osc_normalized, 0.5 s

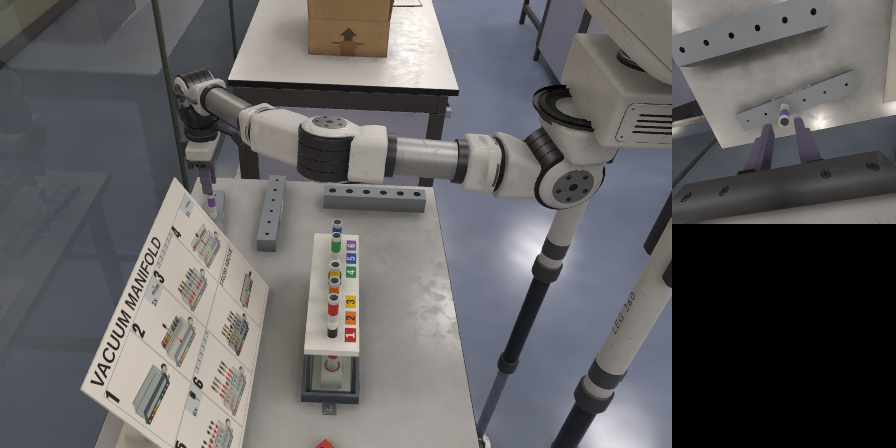R 862 -242 109, 0 0 -100, 0 100 0, 28. Base. Camera 582 741 827, 0 -77 -64, -100 -3 3

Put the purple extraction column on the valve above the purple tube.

[-0.004, 0.000, -0.227, 0.000, 0.000, 0.000, 0.49, 0.000, 0.000, 0.000]
